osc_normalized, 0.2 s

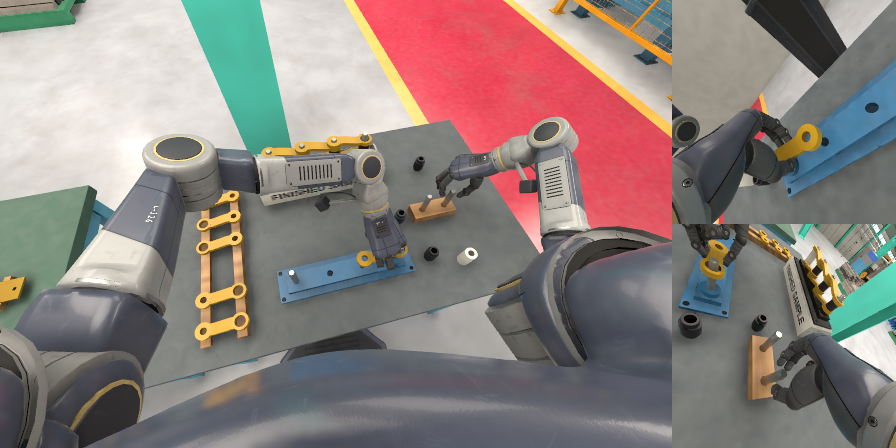R 440 -395 91, 0 0 -100, 42 91 0, 29, tips 15 25 124, 23 69 125, 6 69 125, -10 40 66, -21 39 60. L 298 -158 82, 1 -23 -97, 100 9 -2, 22, tips 15 -29 125, 24 -65 126, 6 -66 125, -10 -43 56, -22 -42 51. Base. Head -9 62. Camera 97 -13 660, 46 -7 -88, -16 -99 0

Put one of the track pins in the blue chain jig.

[0.003, 0.000, -0.113, 0.000, 0.000, 0.000, 0.50, -0.001, 0.027, 0.000, 0.000, -0.026, 0.000, 0.000, -0.026, 0.000, 0.000, 0.000, 0.000, 0.000, 0.000, 0.000, -0.001, 0.001, -0.157, 0.000, 0.000, 0.000, 0.86, 0.000, 0.000, 0.000, 0.000, 0.000, 0.000, 0.000, 0.000, 0.000, 0.000, 0.000, 0.000, 0.000, 0.000, 0.000, 0.000, 0.000, 0.000, 0.000, 0.000]
